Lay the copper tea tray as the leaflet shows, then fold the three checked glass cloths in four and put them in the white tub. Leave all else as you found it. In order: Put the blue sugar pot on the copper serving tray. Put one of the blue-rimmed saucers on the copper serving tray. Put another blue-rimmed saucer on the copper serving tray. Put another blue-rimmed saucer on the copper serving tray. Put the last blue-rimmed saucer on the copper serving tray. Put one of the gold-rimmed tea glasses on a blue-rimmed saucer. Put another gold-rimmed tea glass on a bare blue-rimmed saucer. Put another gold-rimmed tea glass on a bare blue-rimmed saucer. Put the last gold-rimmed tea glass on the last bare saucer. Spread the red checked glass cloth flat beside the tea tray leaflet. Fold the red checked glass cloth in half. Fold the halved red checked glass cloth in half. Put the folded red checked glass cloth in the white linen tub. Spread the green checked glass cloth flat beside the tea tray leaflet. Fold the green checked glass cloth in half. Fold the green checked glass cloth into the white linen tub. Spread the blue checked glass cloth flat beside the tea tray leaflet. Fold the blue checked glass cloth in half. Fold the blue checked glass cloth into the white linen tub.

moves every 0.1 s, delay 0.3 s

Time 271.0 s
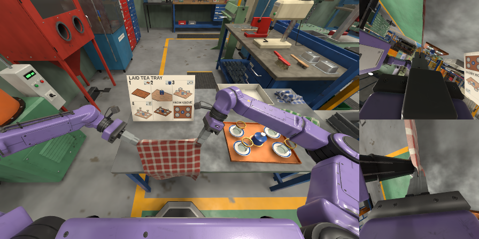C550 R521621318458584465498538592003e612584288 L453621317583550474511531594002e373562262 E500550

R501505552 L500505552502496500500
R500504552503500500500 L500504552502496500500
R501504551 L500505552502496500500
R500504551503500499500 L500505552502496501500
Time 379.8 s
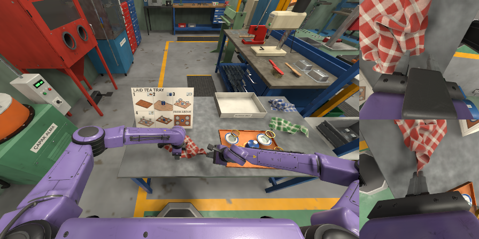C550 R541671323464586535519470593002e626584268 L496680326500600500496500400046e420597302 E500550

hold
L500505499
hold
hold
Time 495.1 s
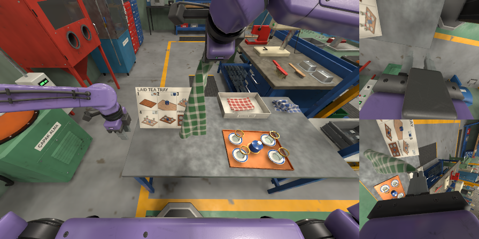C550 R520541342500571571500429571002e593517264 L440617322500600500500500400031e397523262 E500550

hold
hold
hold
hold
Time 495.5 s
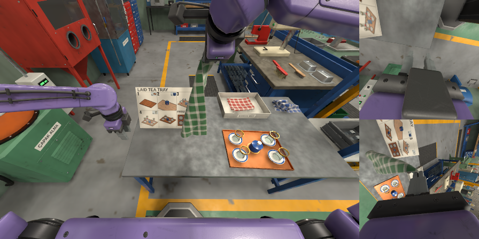C550 R520541342500571571500429571002e593517264 L440617322500600500500500400031e397523262 E500550

hold
hold
hold
hold
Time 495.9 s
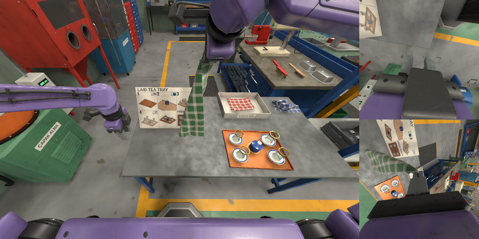C550 R520541342500571571500429571002e593517264 L440617322500600500500500400031e397523262 E500550

hold
hold
hold
hold
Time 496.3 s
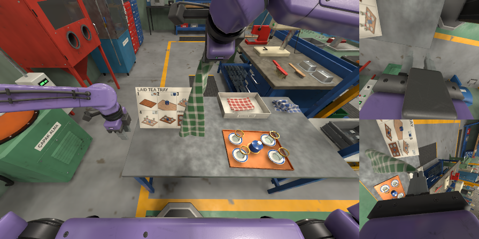C550 R520541342500571571500429571002e593517264 L440617322500600500500500400031e397523262 E500550

hold
hold
hold
hold
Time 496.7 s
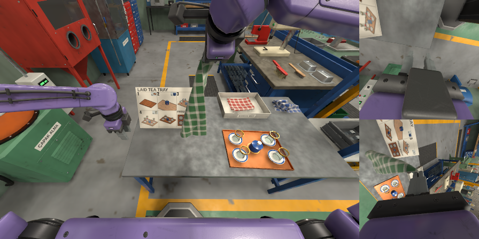C550 R520541342500571571500429571002e593517264 L440617322500600500500500400031e397523262 E500550

hold
hold
hold
hold
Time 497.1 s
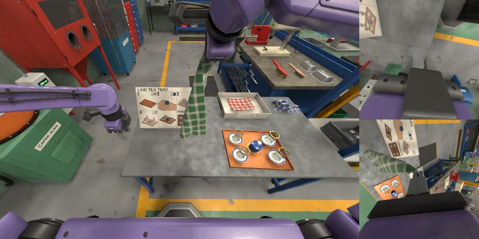C550 R520541342500571571500429571002e593517264 L440617322500600500500500400031e397523262 E500550

hold
hold
hold
hold
hold
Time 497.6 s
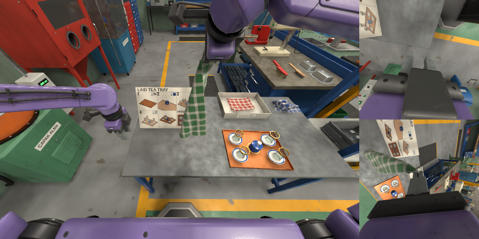C550 R520541342500571571500429571002e593517264 L440617322500600500500500400031e397523262 E500550

hold
hold
hold
hold
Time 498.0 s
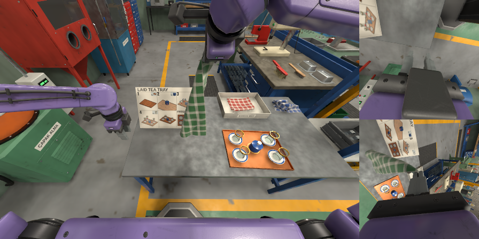C550 R520541342500571571500429571002e593517264 L440617322500600500500500400031e397523262 E500550

hold
hold
hold
hold
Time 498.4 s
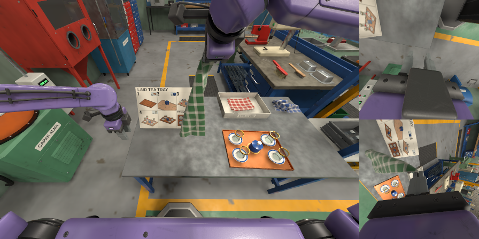C550 R520541342500571571500429571002e593517264 L440617322500600500500500400031e397523262 E500550

L501500500
R501501500500502500500 L503502500501499499500
R501501500499505500500 L507506500501499497500
R502503499498509501500e492498504 L513511499503497495500
R503505499497513501500e489499508 L519517499504496493500
R504507499496518502500e485497509 L526523499506494490500
R505508499495521502500 L531527500507493488500
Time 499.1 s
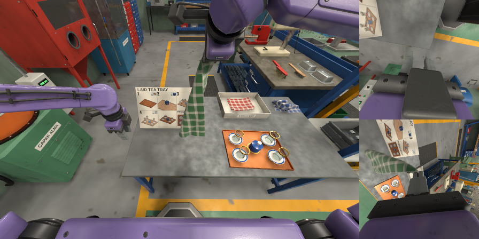C550 R520541342501571570501430571002e592517264 L441618323501600500501500400031e397523262 E500550

R505509498495524503500 L534529500508493487500
R505509498494525503500 L536530499508493486500
R505509497494525503500 L536530499508493486500
R505509497494525502500 L537530499508492486500
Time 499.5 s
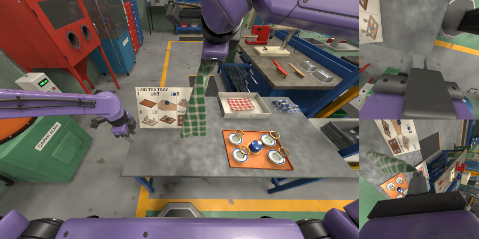C550 R521543342511574567513432572002e588516266 L447624322509599506506505400031e397525264 E500550

R505509497494525502500 L537530500509492486500
R505509497495525502500 L537530500509492486500
R505509497495525503500 L535528499509493485500
R505510496495526503500 L533525498508493485500
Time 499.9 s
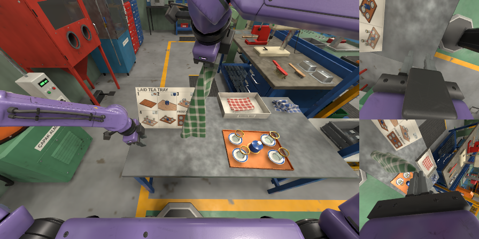C550 R523546341524578558533438571002e581514268 L458633323521597515515512402031e400526270 E500550

R505510496495525504500 L529520497507493484500
R505510496496525504500 L525515498507493485500e585494513
R505509497497525505500 L521511499507493485500e565502511
R504509497497525506500 L518507500507493485500e546508511
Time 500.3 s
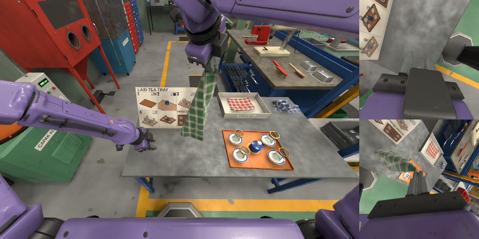C550 R524549340536582545552442563002e574513269 L468642323533591526525518405031e417521277 E500550

R504509497497525506500 L516505501507493485500
R504509497497525506500 L515504500507493485500
R504510497497525506500 L515504500507493485500
R504510498498525506500 L515504500507493485500
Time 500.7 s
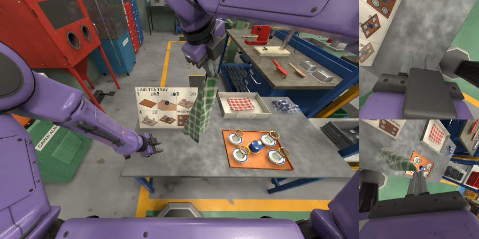C550 R525551340541585533568447551002e568513271 L475646322543584533533520408031e438520281 E500550

R504510497498525507500 L515504500507493485500
R504509498498525507500 L515503500507493485500
R504509497498525507500e497504507 L515503500507494485500
R503509497498525506500 L515502500507494485500
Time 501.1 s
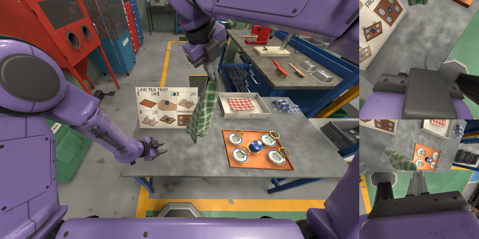C550 R527555339543589518583454530002e566515274 L480647322554572543544520412031e443525286 E500550

R503508497499525506500 L514501500507494484500
R503508497500525506500 L513500501507494484500
R504507497501525506500 L513498501506494484500
R505507497501525505500 L513496502506495484500
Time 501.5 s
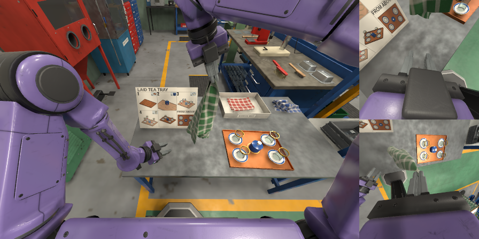C550 R528557338539592505592461508002e565516276 L485648322561560552553519417031e442531292 E500550

R505507497502525505500 L514495502506495484500
R505507497502525505500 L514495502506496484503
R504507496502525505500 L513495502506496483500
R504507497502525506500 L513494502506496483500
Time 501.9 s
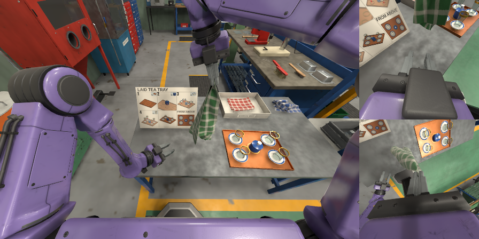C550 R529560337534594496593466484002e567518278 L489648323566546559560515422031e439540298 E500550

R504507497502525506500 L513494502506496483500
R505507497502525506500 L512494502506496484500
R504506497502524505500 L512495502506496485500
R503505498502521504500 L510495502505497487500
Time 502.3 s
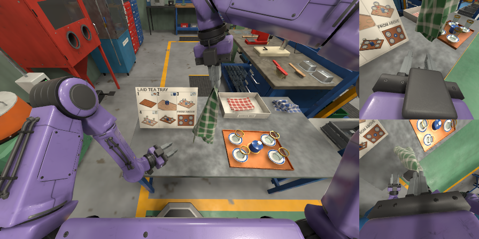C550 R530562336527596490587472460002e571519279 L493646324570531565566509425034e436549302 E500550

R502504499501517503500 L508496501504498489500
R502503499501512502500 L505497501503498492500
R501502499 L503498500
hold
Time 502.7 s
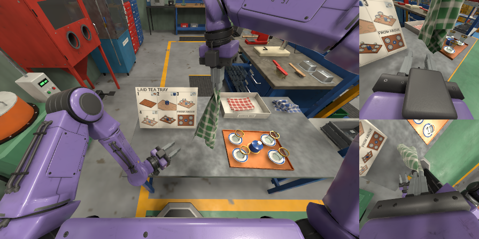C550 R531564335518597486576477439002e576521280 L496645324571515569570503428034e433558305 E500550

hold
hold
hold
hold
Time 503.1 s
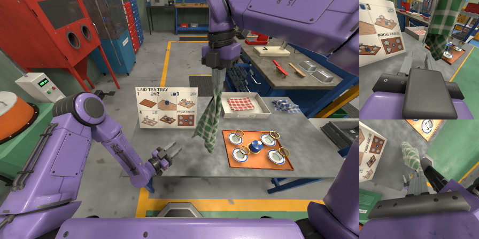C550 R532565335515598485570479431002e579522281 L498644324570509571571500429034e433562306 E500550

hold
hold
hold
hold
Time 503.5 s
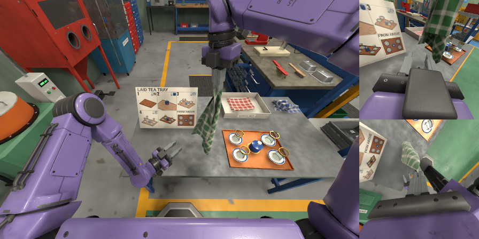C550 R532565335515598485569479431002e579522281 L498644325570509571571500430034e433562306 E500550

hold
hold
hold
hold
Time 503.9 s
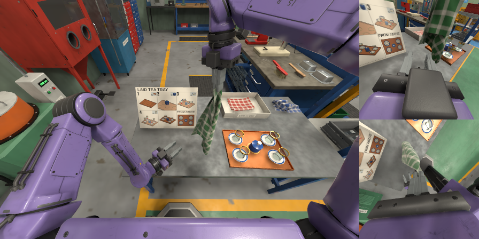C550 R532565335515598485569479431002e579522281 L498644325570509571571500430034e433562306 E500550

hold
hold
hold
hold
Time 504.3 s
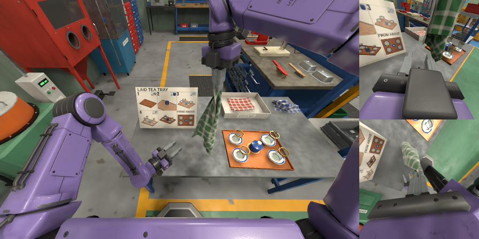C550 R532565335515598485569479431002e579522281 L498644325570509571571500430034e433562306 E500550

hold
hold
hold
hold
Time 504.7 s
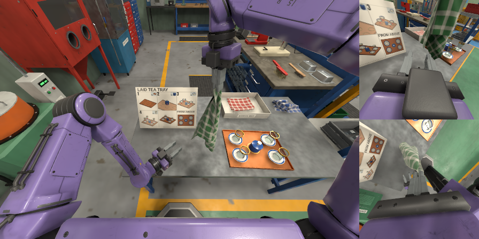C550 R532565335515598485569479431002e579522281 L498644325570509571571500430034e433562306 E500550

hold
hold
hold
hold
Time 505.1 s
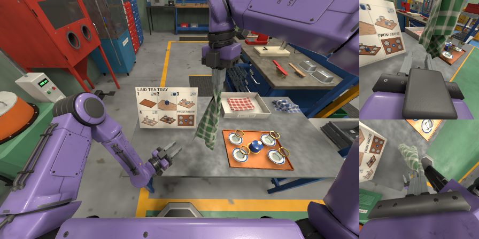C550 R532565335515598485569479431002e579522281 L498644325570509571571500430034e433562306 E500550

hold
hold
hold
hold
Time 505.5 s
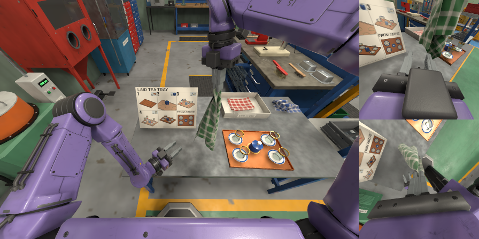C550 R532565335515598485569479431002e579522281 L498644325570509571571500430034e433562306 E500550

hold
hold
hold
hold
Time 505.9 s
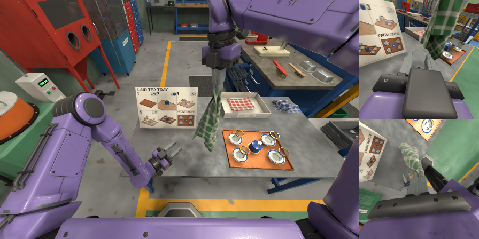C550 R532565335515598485569479431002e579522281 L498644325570509571571500430034e433562306 E500550

hold
hold
hold
hold
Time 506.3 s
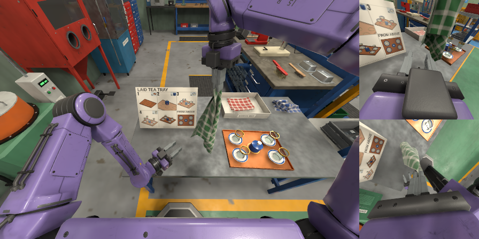C550 R532565335515598485569479431002e579522281 L498644325570509571571500430034e433562306 E500550

hold
hold
hold
hold
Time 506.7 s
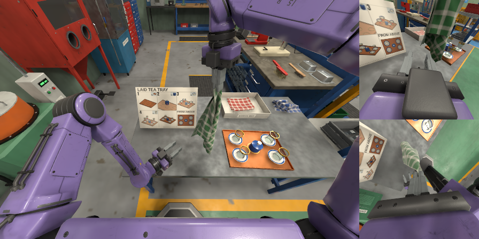C550 R532565335515598485569479431002e579522281 L498644325570509571571500430034e433562306 E500550

hold
hold
hold
hold
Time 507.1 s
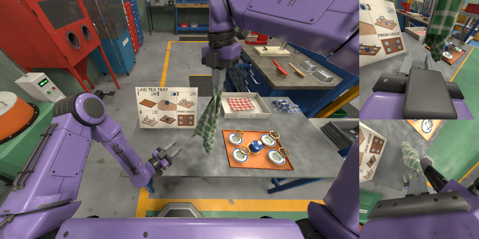C550 R532565335515598485569479431002e579522281 L498644325570509571571500430034e433562306 E500550

hold
hold
hold
hold
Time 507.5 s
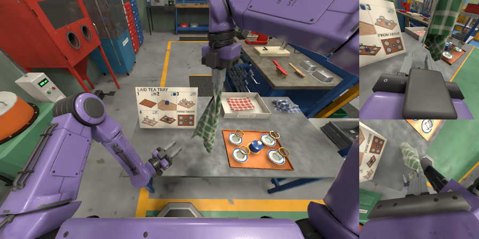C550 R532565335515598485569479431002e579522281 L498644325570509571571500430034e433562306 E500550

hold
hold
hold
hold
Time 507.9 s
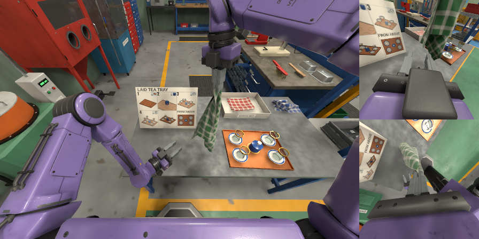C550 R532565335515598485569479431002e579522281 L498644325570509571571500430034e433562306 E500550

hold
hold
hold
hold
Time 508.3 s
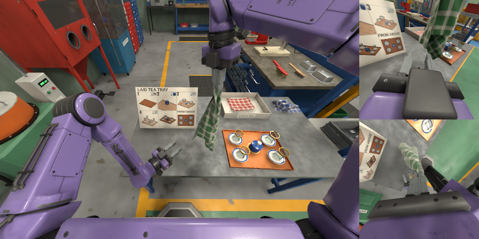C550 R532565335515598485569479431002e579522281 L498644325570509571571500430034e433562306 E500550

hold
hold
hold
hold
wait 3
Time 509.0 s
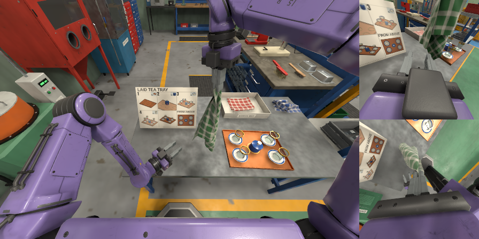C550 R532565335515598485569479431002e579522281 L498644325570509571571500430034e433562306 E500550

hold
hold
hold
hold
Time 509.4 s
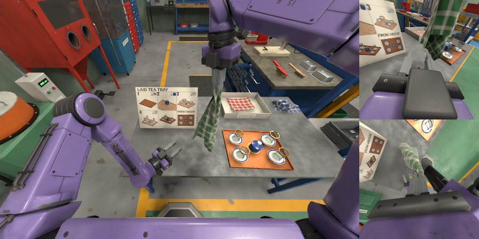C550 R532565335515598485569479431002e579522281 L498644325570509571571500430034e433562306 E500550

hold
hold
hold
hold
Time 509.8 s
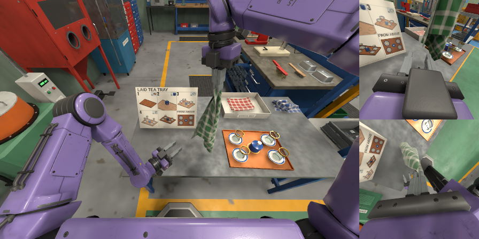C550 R532565335515598485569479431002e579522281 L498644325570509571571500430034e433562306 E500550

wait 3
L502500501500501500500
L505501504500502500500
L510502508501504500500
L515502511501506499500
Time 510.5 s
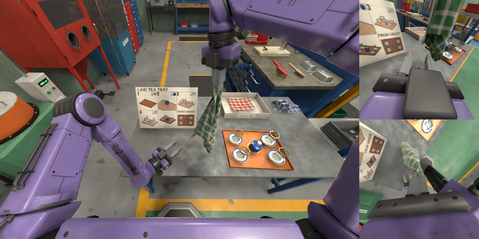C550 R532565335515598485569479431002e579522281 L498644325570509571571500430034e433562306 E500550

L519503514501508499500
L521503516501508499500
L522503517500507500500
L522503517500506500500
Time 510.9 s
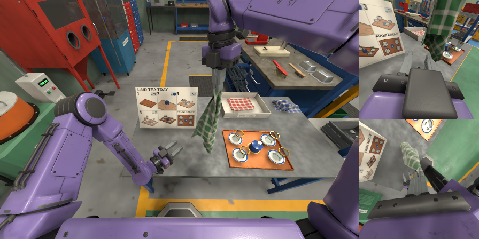C550 R532565335515598485569479431002e579522281 L500644326572508569569500427034e434562306 E500550

L523502517
L523502517
L523501517
L523501517
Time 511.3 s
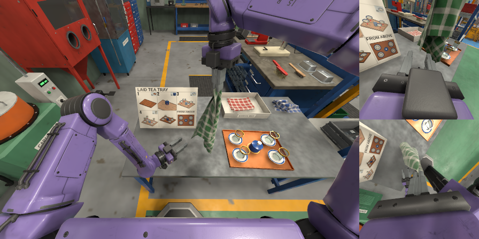C550 R532565335515598485569479431002e579522281 L506645331577507563563500422034e438562306 E500550

L523501517
L523501517
L522501516
L520501515
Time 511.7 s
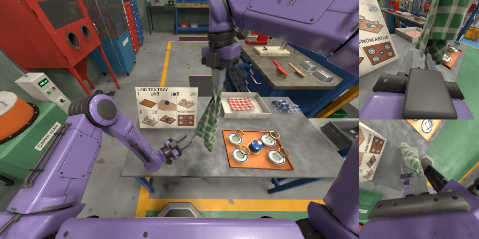C550 R532565335515598485569479431002e579522281 L513646337579507561562500421034e442563306 E500550

L517501512
L513500509
hold
L504500503
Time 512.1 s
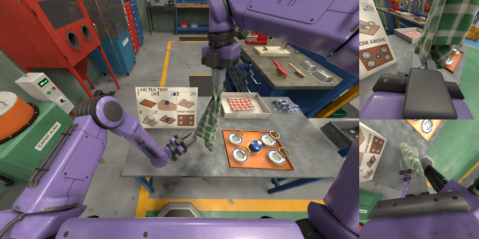C550 R532565335515598485569479431002e579522281 L520646342579507561561500421034e446564306 E500550

L501500501
hold
hold
hold
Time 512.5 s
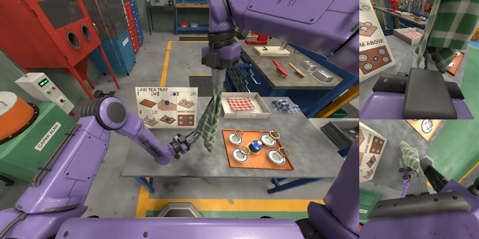C550 R532565335515598485569479431002e579522281 L523646344579507561562500421034e448565306 E500550

hold
hold
hold
hold
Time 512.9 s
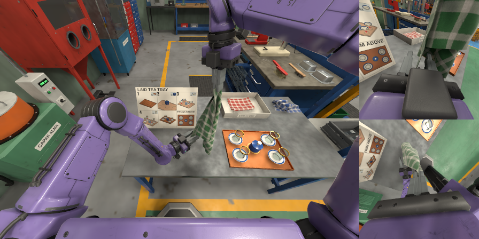C550 R532565335515598485569479431002e579522281 L523646344579507561562500421034e448565306 E500550

hold
hold
hold
hold
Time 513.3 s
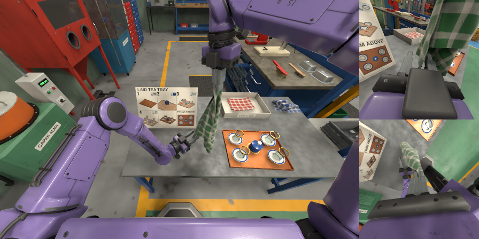C550 R532565335515598485569479431002e579522281 L523646344579507561562500421034e448565306 E500550

hold
hold
hold
hold
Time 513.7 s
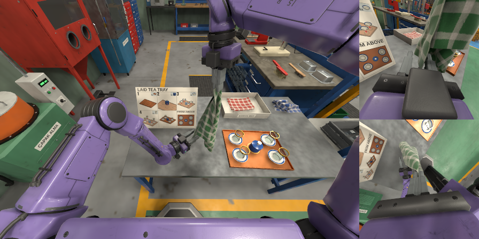C550 R532565335515598485569479431002e579522281 L523646344579507561562500421034e448565306 E500550

hold
hold
hold
hold
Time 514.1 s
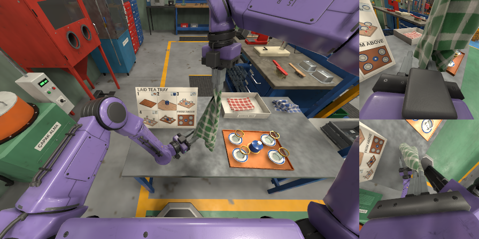C550 R532565335515598485569479431002e579522281 L523646344579507561562500421034e448565306 E500550

hold
hold
hold
hold
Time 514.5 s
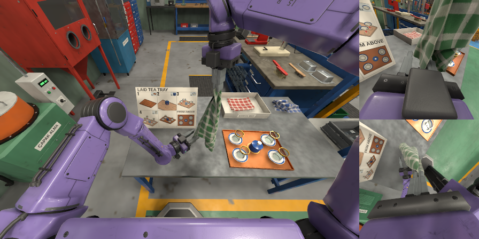C550 R532565335515598485569479431002e579522281 L523646344579507561562500421034e448565306 E500550

hold
hold
hold
hold
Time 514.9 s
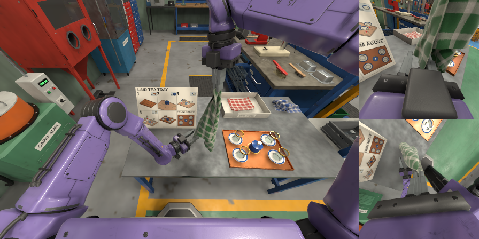C550 R532565335515598485569479431002e579522281 L523646344579507561562500421034e448565306 E500550

hold
hold
hold
hold
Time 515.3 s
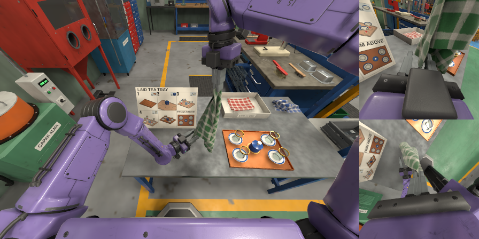C550 R532565335515598485569479431002e579522281 L523646344579507561562500421034e448565306 E500550

hold
hold
hold
hold
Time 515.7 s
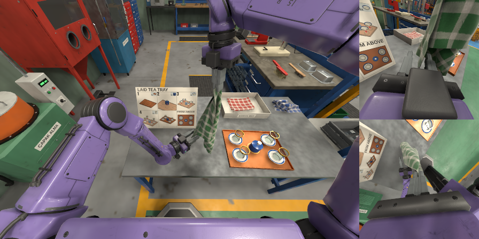C550 R532565335515598485569479431002e579522281 L523646344579507561562500421034e448565306 E500550

hold
hold
hold
hold
hold
